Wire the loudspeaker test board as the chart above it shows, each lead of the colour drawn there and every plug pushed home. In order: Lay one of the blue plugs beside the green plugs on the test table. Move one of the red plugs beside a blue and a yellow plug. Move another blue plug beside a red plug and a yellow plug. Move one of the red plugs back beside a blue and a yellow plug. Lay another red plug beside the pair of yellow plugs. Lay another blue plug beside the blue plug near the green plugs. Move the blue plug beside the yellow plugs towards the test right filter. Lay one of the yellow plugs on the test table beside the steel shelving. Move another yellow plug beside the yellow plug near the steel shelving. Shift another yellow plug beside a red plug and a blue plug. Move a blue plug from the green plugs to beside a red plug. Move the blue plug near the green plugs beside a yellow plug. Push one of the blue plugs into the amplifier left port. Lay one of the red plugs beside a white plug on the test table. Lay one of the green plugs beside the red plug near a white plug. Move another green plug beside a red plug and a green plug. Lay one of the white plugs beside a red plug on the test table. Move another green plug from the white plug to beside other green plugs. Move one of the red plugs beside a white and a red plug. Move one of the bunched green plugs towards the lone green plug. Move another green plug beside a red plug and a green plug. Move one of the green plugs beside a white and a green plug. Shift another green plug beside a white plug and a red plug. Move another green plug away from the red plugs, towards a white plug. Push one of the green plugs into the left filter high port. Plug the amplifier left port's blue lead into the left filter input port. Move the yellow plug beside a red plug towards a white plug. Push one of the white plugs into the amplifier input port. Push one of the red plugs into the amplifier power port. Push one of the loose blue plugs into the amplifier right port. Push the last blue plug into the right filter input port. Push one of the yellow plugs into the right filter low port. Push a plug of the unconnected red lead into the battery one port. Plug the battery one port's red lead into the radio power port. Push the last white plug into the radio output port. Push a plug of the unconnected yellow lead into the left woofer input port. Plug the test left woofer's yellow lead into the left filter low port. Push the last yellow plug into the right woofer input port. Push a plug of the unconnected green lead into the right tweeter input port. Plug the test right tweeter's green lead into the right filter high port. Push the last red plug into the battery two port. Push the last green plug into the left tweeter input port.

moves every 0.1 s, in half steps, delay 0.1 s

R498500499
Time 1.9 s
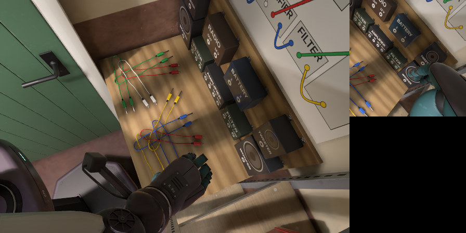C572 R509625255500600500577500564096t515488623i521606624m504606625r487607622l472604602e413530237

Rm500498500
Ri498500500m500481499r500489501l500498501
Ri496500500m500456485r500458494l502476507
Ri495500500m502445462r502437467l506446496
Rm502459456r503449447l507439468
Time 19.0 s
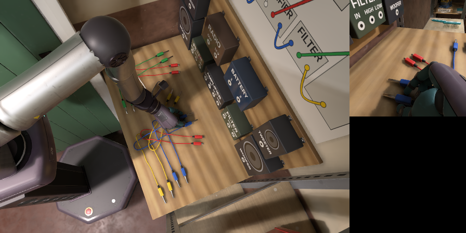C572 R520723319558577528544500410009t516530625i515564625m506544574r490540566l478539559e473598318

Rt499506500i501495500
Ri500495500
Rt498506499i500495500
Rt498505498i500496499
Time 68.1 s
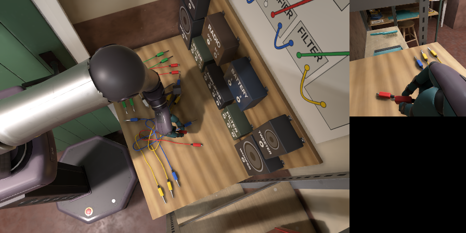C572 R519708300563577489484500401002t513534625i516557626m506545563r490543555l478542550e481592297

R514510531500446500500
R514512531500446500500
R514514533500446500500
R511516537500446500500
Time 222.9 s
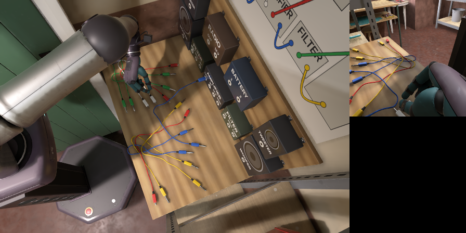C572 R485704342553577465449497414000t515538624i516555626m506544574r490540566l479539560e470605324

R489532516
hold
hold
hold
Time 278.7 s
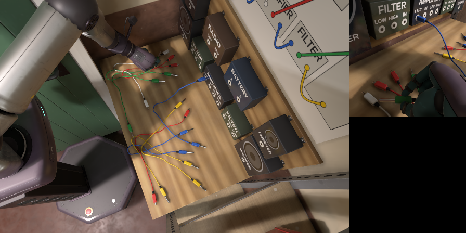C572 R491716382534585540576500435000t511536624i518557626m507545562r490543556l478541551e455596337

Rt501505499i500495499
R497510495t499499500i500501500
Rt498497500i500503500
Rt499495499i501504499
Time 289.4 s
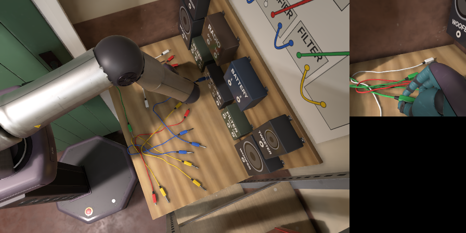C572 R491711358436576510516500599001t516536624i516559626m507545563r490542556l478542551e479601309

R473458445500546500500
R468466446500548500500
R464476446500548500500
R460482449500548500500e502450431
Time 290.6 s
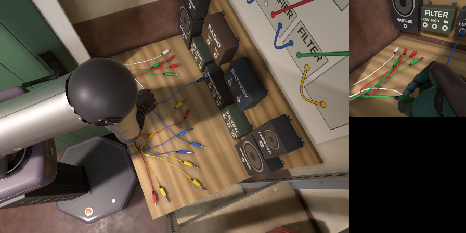C572 R474704335462576552581500559001t516536624i516559626m507545563r490542556l478542551e480580283

R471532423498538500500
R484536419500530500500
R500536420500520500500
R511534425500514500500
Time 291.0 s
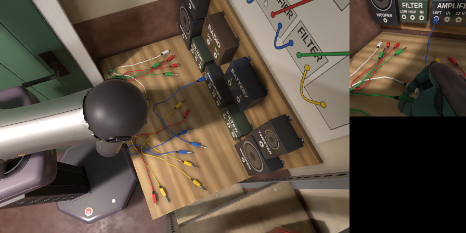C572 R470709324473577558591501541001t516536624i516559626m507545563r490542556l478542551e484587278

R515528438
R514520454
R510512471
hold
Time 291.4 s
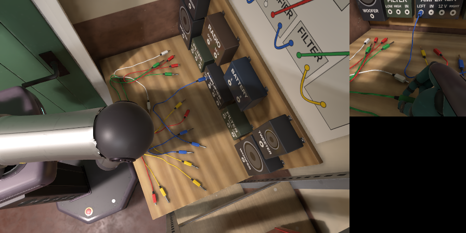C572 R472714314476577559593501537001t516536624i516559626m507545563r490542556l478542551e486593271

hold
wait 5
R498498502
hold
hold
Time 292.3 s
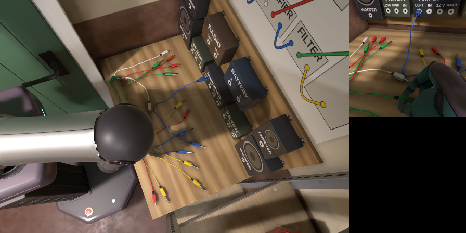C572 R473714313476577559593501537001t516536624i516559626m507545563r490542556l478542551e486593270

hold
hold
R505506503
R512514509500496500500
R523524517500492500500
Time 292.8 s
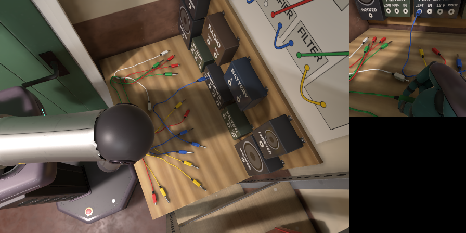C572 R473714314476577559593501537001t516536624i516559626m507545563r490542556l478542551e486593270

R528532522500488500500
R527536520
R520534514500492500500
R511526506
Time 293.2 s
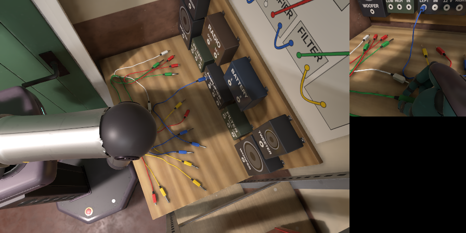C572 R477719317472577558591501542001t516536624i516559626m507545563r490542556l478542551e487596272

R504518503t501507498i501491497r500501500
R500510500t500502499i500497499
Rt500499500i500501500r500499500
Rt500497500i500503500r500499500
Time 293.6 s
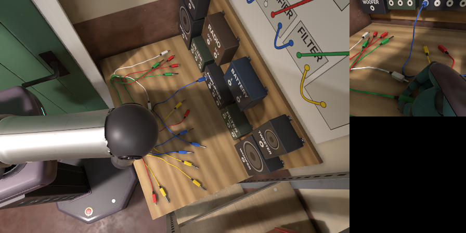C572 R478722317472577558590501543002t516534625i516559626m507545563r490543556l478542551e488599273

Rt500496500i499506500
Rt500492500i499509500m500499505r500500503l501498504
Rt499493500i499509500m500499504r500499503l500499503
Rt499496500i499508500m500499508r500499507l501498506
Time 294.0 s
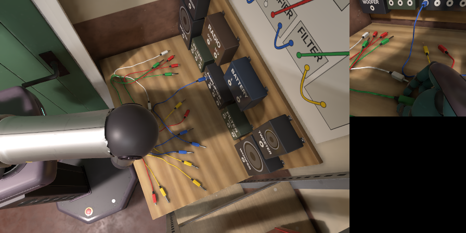C572 R478722317472577558590501543010t516528625i515564625m507544565r490541558l478540553e488600273

hold
Rt499500500m499501504l500500503
Rm499500502r500500502l500500502
R498492500t499503500i500500499m500500503r500500503l500500502
R500480498t500508498i501494499m500500501r500500501l501500501
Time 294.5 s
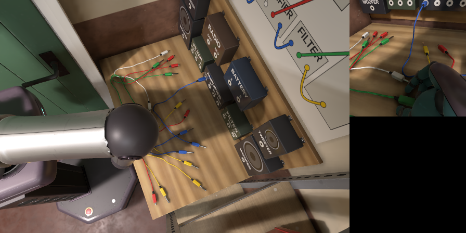C572 R478722317472577558590501543015t516526625i515569625m506544572r490540564l478540558e488600273

R501458494t501513497i502488498m500500497r500500497l501500498
R502440490t501517495i502483496m500500497r500500497
R503434486t499494501i499503501m500500502r500500502l500500501e480432498
R505442487m500500502r500500502l500500502
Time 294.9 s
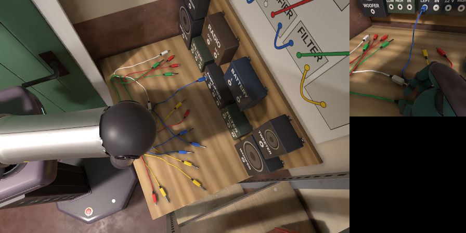C572 R479718317472577558590501543000t516539622i517558623m506543571r490540563l479539557e487594272

R504460491t499487503m500500502r500500502
Rm500500501r500500501l500500501
hold
hold
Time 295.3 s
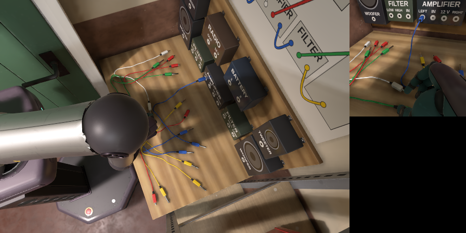C572 R480710315472577558590501543012t515528624i515566625m506543573r490540565l479539559e484587272

hold
hold
R498486500
R498470500
R498442500
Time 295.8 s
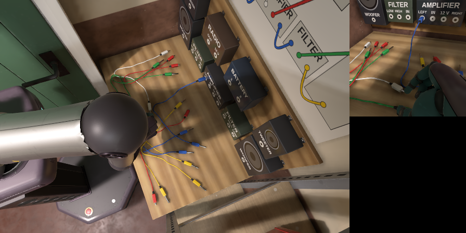C572 R480709315472577558590501543013t515527624i515566625m506543574r490540566l478539560e484586272

R498416500t500501500
R497396504500504498500
R498390508501508496500
R500400518503516495500
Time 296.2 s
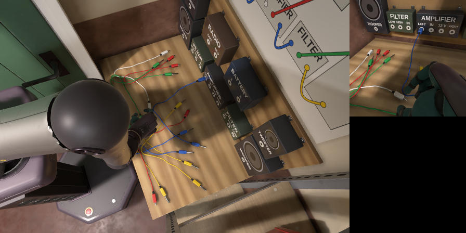C572 R480697315473577558591500542012t515528624i515566625m506543574r490540566l478539560e479575272

R502420529504524493500
R504444542506534493500
R506464550506542491500
R512478550506548491500
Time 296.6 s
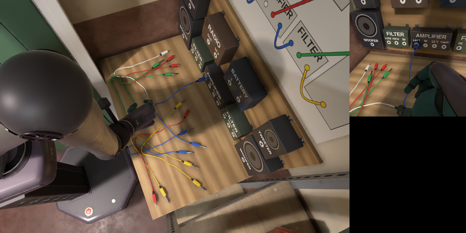C572 R481685320483576562595496530012t515528624i515566625m506543574r490540566l478539560e470562274

R521486545504550489500i500499500
R531488537504552491500
R543490529503552495500
R549494529502552498500
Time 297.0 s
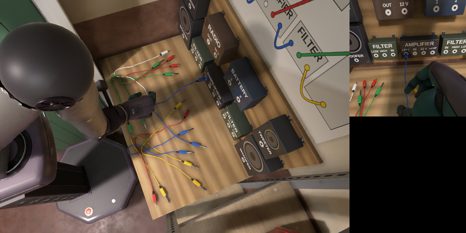C572 R485682328504575566600491504011t515528624i515566625m506543574r490540566l478539560e469562283

R549498531504552503500
R541506541504550509500
R526518552505548515500
R510532569504544521500
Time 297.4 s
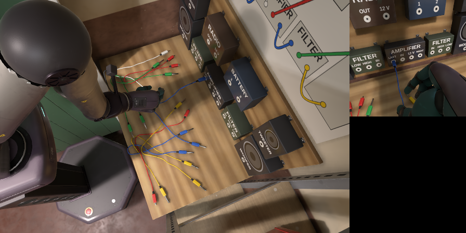C572 R494682333521574564597493477011t515528624i515566625m506543574r490540566l478539560e467562291

R496544587501542525500
R487554602497542524500
R480562614493540523500
R477568622488540518500
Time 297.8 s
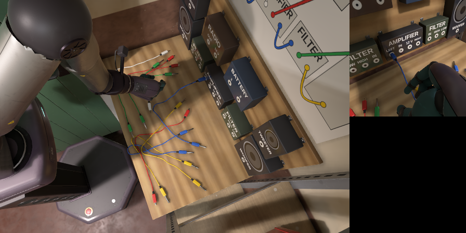C572 R494689346526577559589505455011t515528624i515566625m506543574r490540566l478539560e465565303

R476572626483540511500
R478568618483538505500
R479564604482534500500
R484550578486526499500
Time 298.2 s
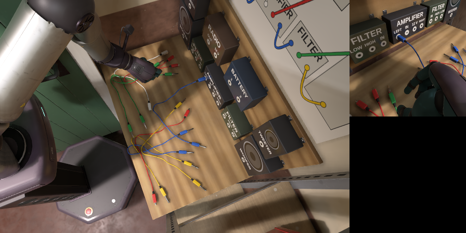C572 R491700366532582547578505437011t515528624i515566625m506543574r490540566l478539560e461576321

R487536554488520500500
R492520531
hold
hold
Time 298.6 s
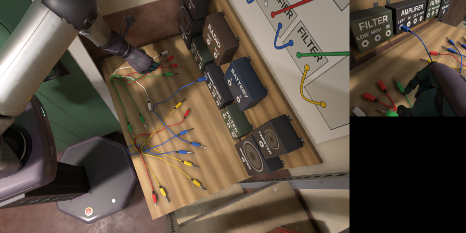C572 R490706374537585538571501429011t515528624i515566625m506543574r490540566l478539560e458587331

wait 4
R501498496
R501496496
hold
hold
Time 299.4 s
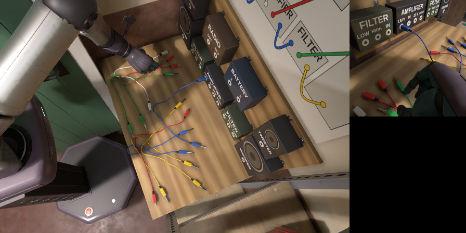C572 R490707375537585537570500429011t515528624i515566625m506543574r490540566l478539560e457588331

hold
R498508502
R496520507500498498500t500499500i500501500
R497540516
R498554522500496498500
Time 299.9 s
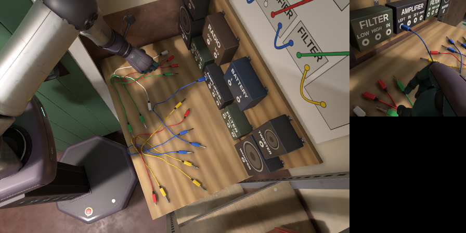C572 R490708375537585537570500429012t515528624i515566625m506543574r490540566l478539560e457588332

R499562524500496500500
R500560520
R501550515
R502540509502498500500
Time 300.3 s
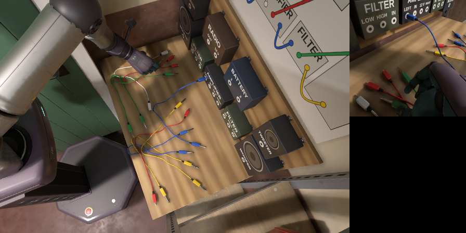C572 R490716379537585538572500430013t515527624i515567625m506543574r490540566l478539560e457597336

R502528502
R500518500
hold
R498504498
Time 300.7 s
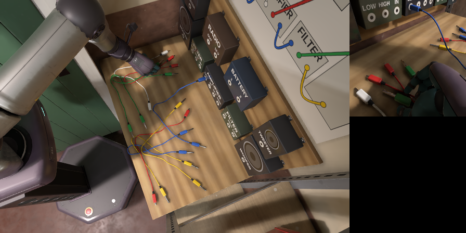C572 R490722380536585539572500431013t515527624i515566625m506543574r490540566l478539560e457602337

hold
Rt500505500i499497500
hold
Rt500505500
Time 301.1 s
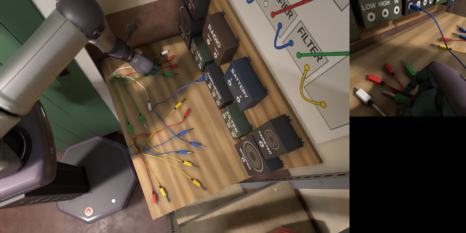C572 R490722380537585539572500431010t515529624i515565625m506543574r490540566l478539560e457603337

Rt500504500i500496500
Rt500504500
Rt500504500i500496500
Rt500504500i500501500
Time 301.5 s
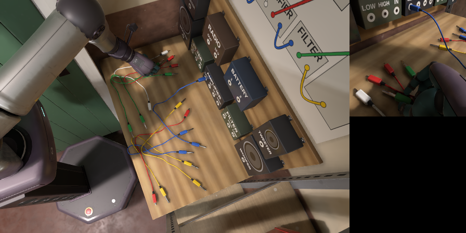C572 R490722380537585539572500431004t515534624i515564626m506543574r490540566l478539560e457603337

Rt500504500i500501500
Rt500505500
Rt500505500
Rt500503499i500495499
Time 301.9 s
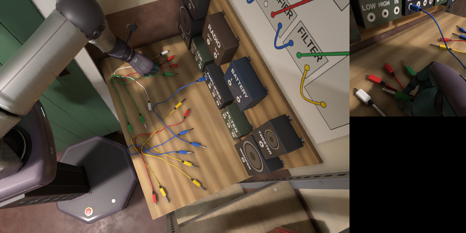C572 R490722380537585539572500431001t516538625i515565626m506543574r490540566l478539560e457603337

Rt501512495i502486496m500500498r500500498l501500498
Rt501519492i503479493m500500497r500500497
Rt502521491i504477492m500500497l501500497
R496500499m500500497r500500497
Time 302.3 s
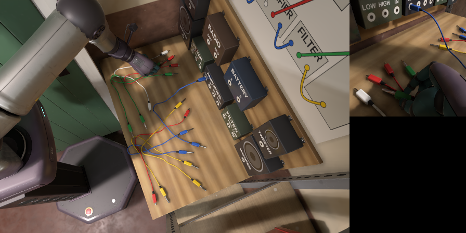C572 R490722380537585539572500431000t516541624i516563625m506544572r490540564l479539558e457603337

R496496499m500500497r500500497l501500498
R498486498m500500497l500500498
R499476496m500500497r500500497l500500498
R497468493
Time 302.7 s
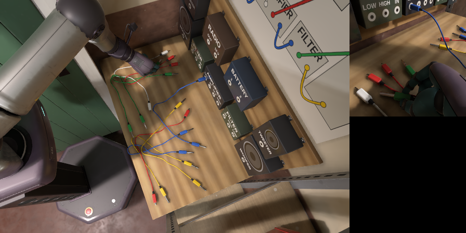C572 R490722380536585539572500431000t514541624i518562626m506544568r490540561l479539555e457602337

R495466493m500500497r500501497l500501498
R495472495
Rm500500497r500501498l500501498
R498490498
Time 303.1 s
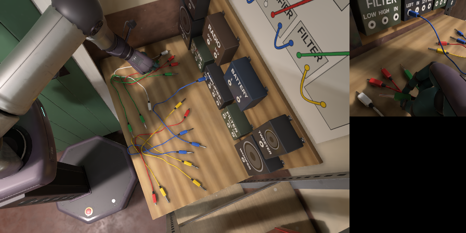C572 R489717380536585539572501431000t514541624i518562626m506544565r490541558l479540553e457598336

hold
Rm500501499r500501499l500501499
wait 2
R502490502m500501500r499501499
R505480507500498500500
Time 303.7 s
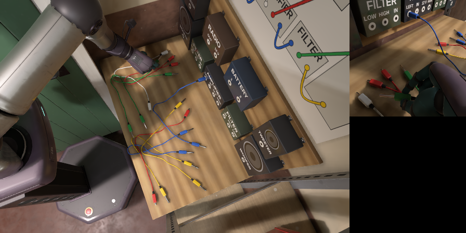C572 R489716380536585539572501431000t514541624i518562626m506545563r490542556l478542551e457597336

R511462515500496500500
R514446521500492500500
R517432526500488500500
R518424530500486500500
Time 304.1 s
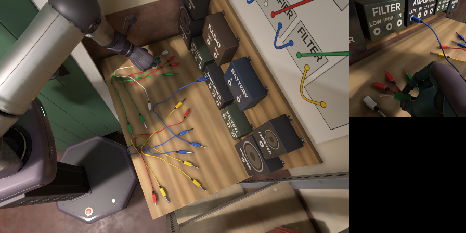C572 R491712382535585539574500432000t514541624i518562626m506545563r490542556l478542551e457594335

R518420530500482500500
R518418530500478500500
R516418530500476500500
R516418530500474498500
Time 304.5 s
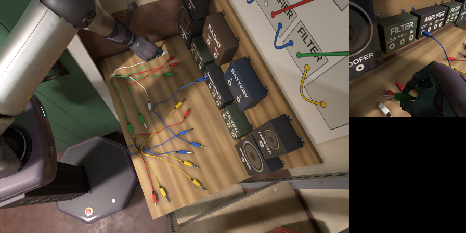C572 R494700387532585542579500439000t514541624i518562626m506545563r490542556l478542551e457585331

R518422532500476498500
R520426531500480498500
R517440524500486500500
R515454517502490500500
